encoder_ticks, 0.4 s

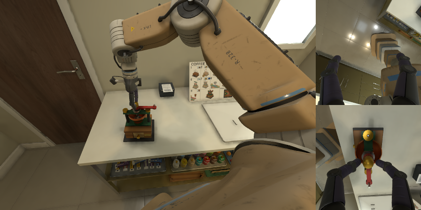R joints 125 5 -140 71 -55 46 -168, 491 -203 225, 0 0 -100, 80 -60 0, 33, tips 0 -25 146, 0 25 147. L joints 169 21 -142 98 -80 66 -132, 317 298 438, 0 0 -100, 0 -100 0, 126, tips 0 75 146, 0 -74 147. Torso joints 512. Base. Head -36 42. Camera 89 -48 588, 60 -44 -67, -58 -81 0
3466,2104,452,2852,1422,2570,136,33,0,-25,146,0,25,147,3975,2292,437,3167,1137,2794,545,126,0,75,146,0,-74,147,512,0,0,2048,1642,2523

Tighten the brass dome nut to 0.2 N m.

3466,2104,452,2852,1421,2570,139,9,0,-17,146,0,17,147,3975,2291,437,3167,1137,2794,545,126,0,75,146,0,-74,147,512,0,0,2048,1642,2523
